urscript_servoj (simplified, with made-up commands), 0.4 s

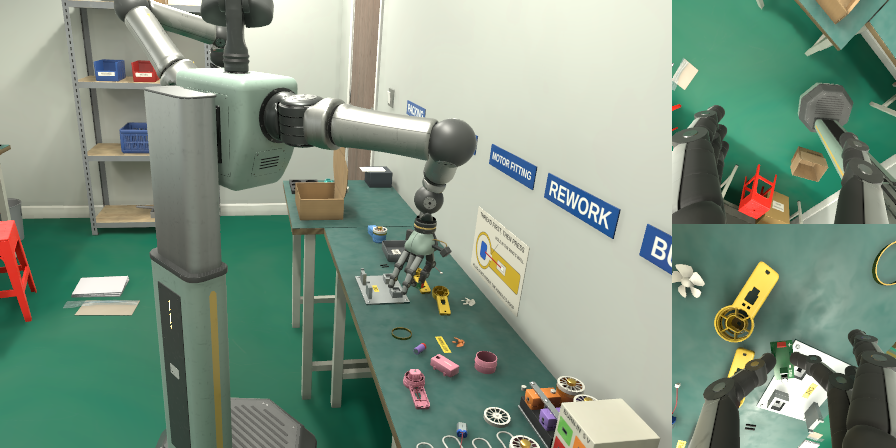R joints 95 76 -123 118 -66 -10 -45, 360 -397 69, -4 1 -100, -100 9 4, 15, tips 0 -18 145, 23 78 145, 0 14 146, -23 80 144. L joints 19 135 -16 130 -66 36 -147, 314 463 375, 0 0 -100, 0 -100 0, 126, tips 0 76 145, 23 -74 147, 0 -74 147, -23 -74 147. Torso joints 796. Base. Camera -759 -1164 727, 67 65 -35, 71 -71 4
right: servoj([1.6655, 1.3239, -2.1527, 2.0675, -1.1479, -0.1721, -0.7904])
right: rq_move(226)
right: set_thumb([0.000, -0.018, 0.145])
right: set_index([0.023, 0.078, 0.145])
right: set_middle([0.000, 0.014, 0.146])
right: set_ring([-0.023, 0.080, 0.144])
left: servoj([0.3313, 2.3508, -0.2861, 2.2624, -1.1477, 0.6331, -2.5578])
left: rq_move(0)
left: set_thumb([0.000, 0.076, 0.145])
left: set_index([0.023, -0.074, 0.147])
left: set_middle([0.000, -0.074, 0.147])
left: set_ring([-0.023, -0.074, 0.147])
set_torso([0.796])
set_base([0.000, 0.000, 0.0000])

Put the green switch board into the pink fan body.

right: servoj([1.6627, 1.7198, -2.1144, 2.0884, -1.2138, -0.2029, -0.9697])
right: rq_move(255)
right: set_thumb([0.000, -0.010, 0.142])
right: set_middle([0.000, 0.001, 0.141])
right: set_ring([-0.023, 0.080, 0.145])
left: servoj([0.3276, 2.3504, -0.2840, 2.2611, -1.1475, 0.6320, -2.5570])
set_base([0.000, 0.000, 0.0001])
